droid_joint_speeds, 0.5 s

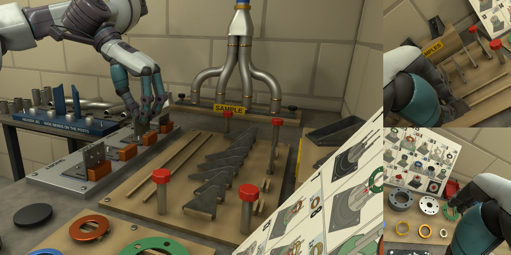R joints 136 34 -72 100 71 -97 62, 774 -60 322, 0 0 -100, 100 -1 0, 119, tips 21 -14 152, 30 130 154, 6 130 155. L joints -6 110 41 129 56 -71 86, 676 374 117, 13 5 -99, -91 -39 -14, 0, tips 21 -47 153, 30 -66 154, 6 -67 154. Torso joints 323. Base. Camera 1164 32 295, -66 68 -33, 71 70 2

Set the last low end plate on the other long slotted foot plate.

[0.00, 0.00, 0.00, 0.00, 0.00, 0.00, 0.00, 0.00, 0.000, 0.000, 0.000, 0.000, 0.000, 0.000, 0.000, 0.000, 0.000, -0.07, -0.06, -0.10, 0.22, -0.21, -0.05, 0.22, 1.00, 0.000, 0.000, 0.000, 0.000, 0.000, 0.000, 0.000, 0.000, 0.000, 0.000, 0.000, 0.000, 0.000]
